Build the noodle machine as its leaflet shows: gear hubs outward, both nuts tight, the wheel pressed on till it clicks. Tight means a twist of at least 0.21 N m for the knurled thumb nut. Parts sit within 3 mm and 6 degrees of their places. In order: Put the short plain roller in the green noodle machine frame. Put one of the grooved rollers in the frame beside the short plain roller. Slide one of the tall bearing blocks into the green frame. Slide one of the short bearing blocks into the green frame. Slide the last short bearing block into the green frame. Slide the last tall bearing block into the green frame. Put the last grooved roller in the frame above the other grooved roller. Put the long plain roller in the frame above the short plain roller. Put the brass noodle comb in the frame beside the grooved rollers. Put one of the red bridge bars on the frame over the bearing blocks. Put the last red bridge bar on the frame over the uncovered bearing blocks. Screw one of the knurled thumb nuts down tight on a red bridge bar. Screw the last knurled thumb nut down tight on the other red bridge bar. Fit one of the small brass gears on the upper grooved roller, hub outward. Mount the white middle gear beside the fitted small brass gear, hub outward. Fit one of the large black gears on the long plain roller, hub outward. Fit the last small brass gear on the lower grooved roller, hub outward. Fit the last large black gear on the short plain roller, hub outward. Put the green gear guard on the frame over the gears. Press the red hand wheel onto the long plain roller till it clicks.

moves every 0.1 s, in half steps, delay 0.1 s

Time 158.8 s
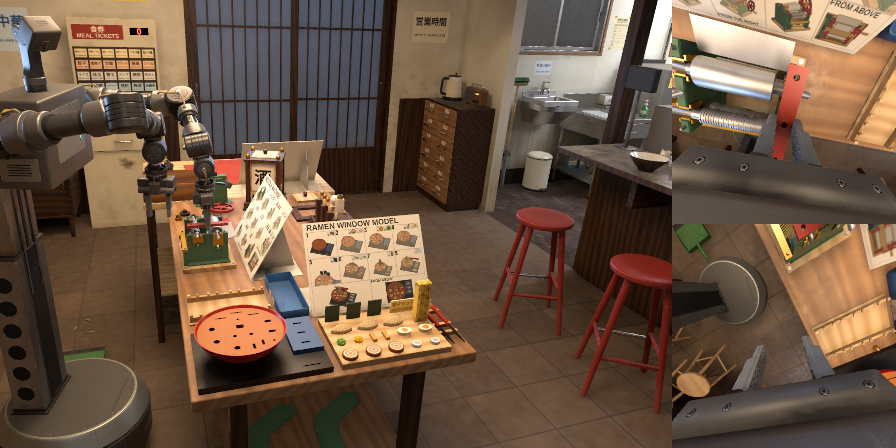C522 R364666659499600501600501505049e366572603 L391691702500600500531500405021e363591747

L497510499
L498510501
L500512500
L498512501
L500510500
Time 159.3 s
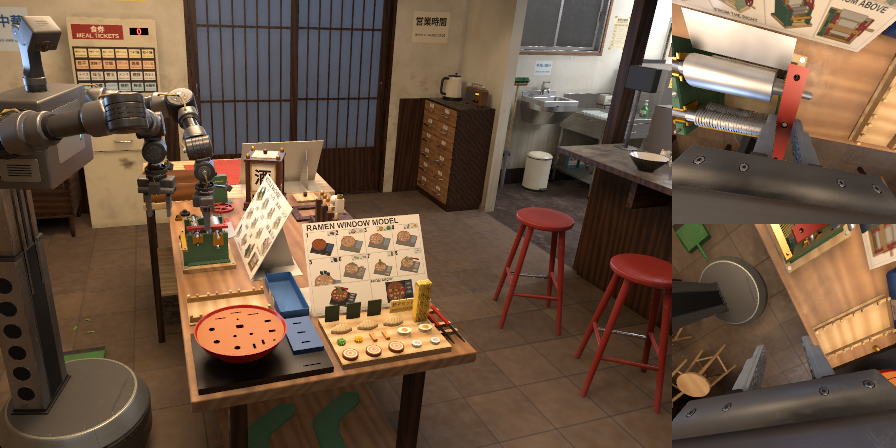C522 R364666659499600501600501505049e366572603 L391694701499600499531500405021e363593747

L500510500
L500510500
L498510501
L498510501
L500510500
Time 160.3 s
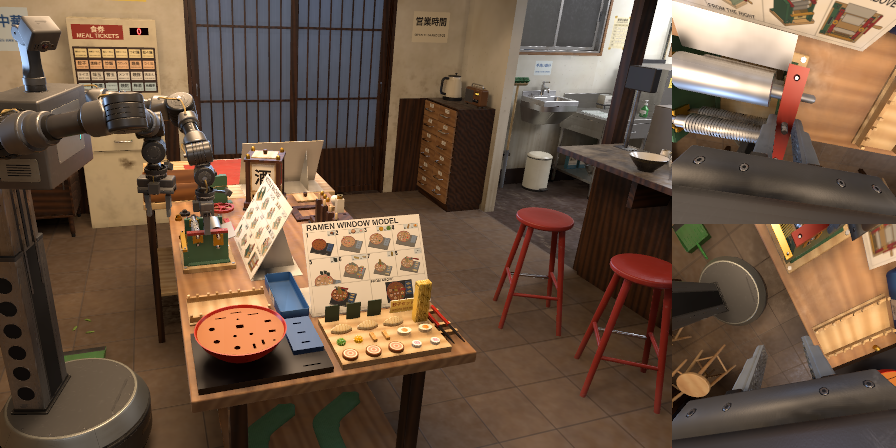C522 R363666659499600501600501505049e366572603 L391698701500600500531500405021e363597746

hold
hold
hold
L498500501500500500510
L498500501500500500507
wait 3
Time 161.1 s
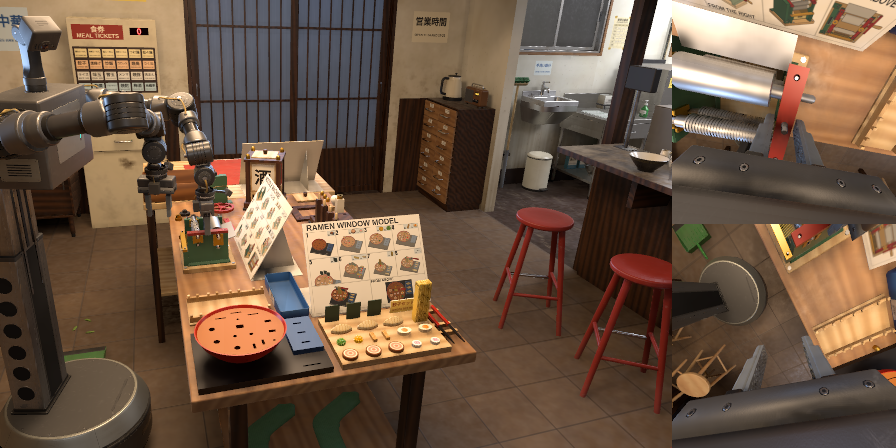C522 R364666659499600501600501505049e366572603 L391698701500600499531500405028e363597746

hold
L500482500
L501466502
L502454506500494500500
L504454514500488500513
L510452535500476500500
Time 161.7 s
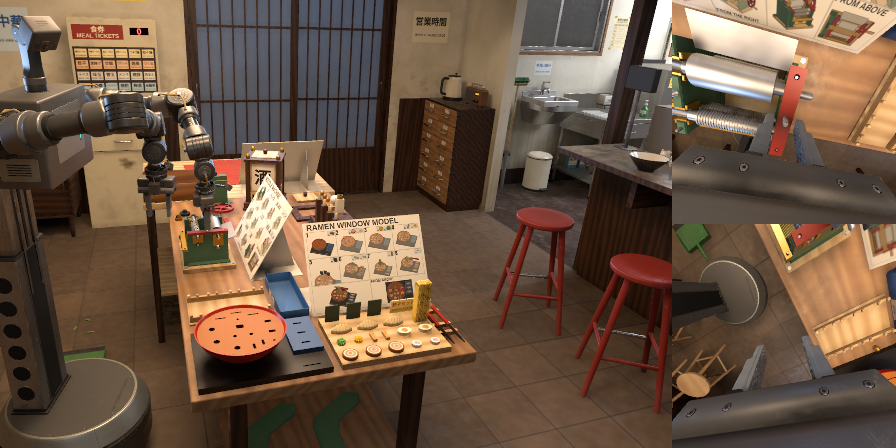C522 R364666659499600501600501505049e366572603 L391691702500600499534500406028e363592749

L516454565501464502500
L521462597501450502500
L520476622501438502500
L517496634500430500500
L510514639500426500500e476512609
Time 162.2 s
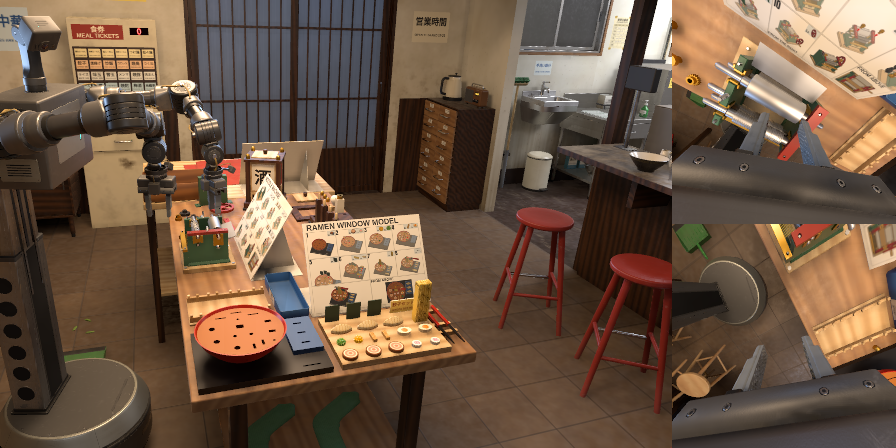C522 R364666659499600501600501505049e366572603 L395683722499600500566500425041e362588763

L500532641500428500500e470522605
L496542636500430500500
L490552632500434500500
L490558628502436499500
L486564629503440501500
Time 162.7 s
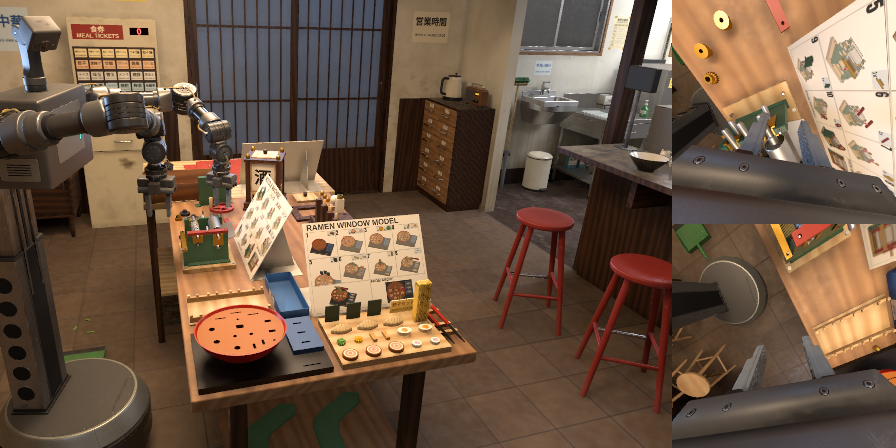C522 R364666659499600501600501505049e366572603 L395692755500600499597500474041e354594788

L487568626501442502500
L487570626500446500500
L490572621499450498500e465542547
L492572616502456499500e470542532
L494570606502460499500
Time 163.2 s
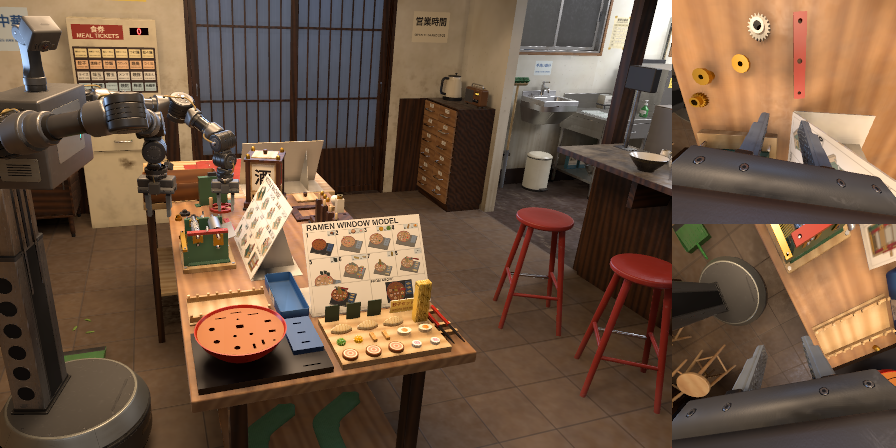C522 R364666659499600501600501505049e366572603 L392709785500600499598501520041e345606804

L495566587502466499500
L497558566502474499500
L501550539500484500500
L501540519
L500524506499498498500
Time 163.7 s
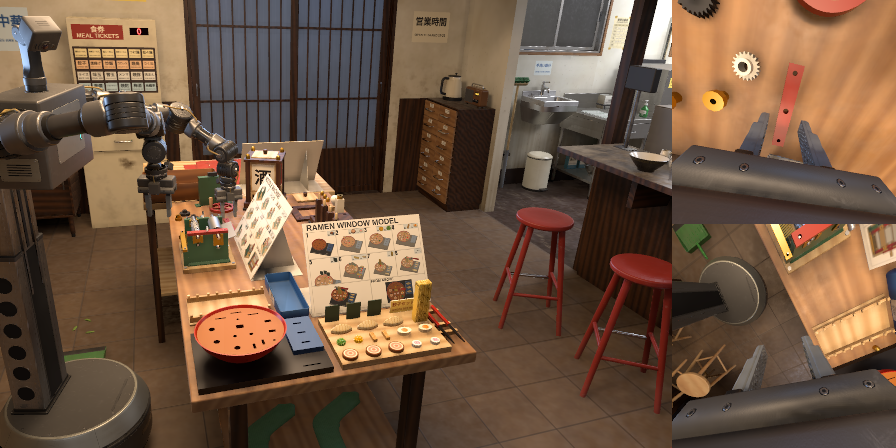C522 R364666659499600501600501505049e366572603 L391724802499600499591501541041e342617805

hold
L500500500
hold
hold
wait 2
L499514498503500501500
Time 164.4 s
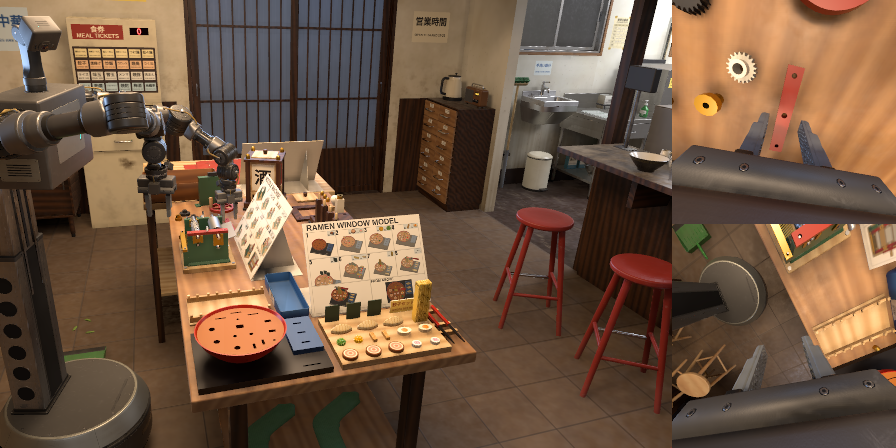C522 R364666659499600501600501505049e366572603 L392726802500600499591500542041e342619804

L499530498
L499540498
L500536500
L500522500
L500510500
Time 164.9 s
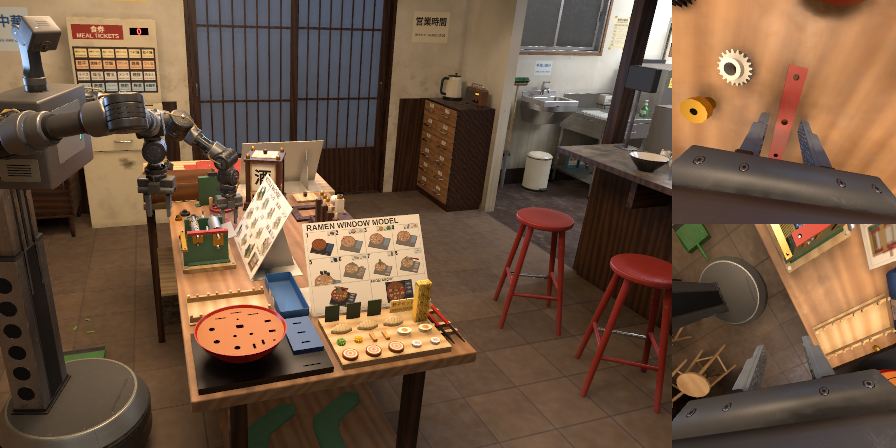C522 R364666659499600501600501505049e366572603 L392732802499600500591501542041e343625799

hold
L498500501502498499460
hold
L500498500500500500500
hold
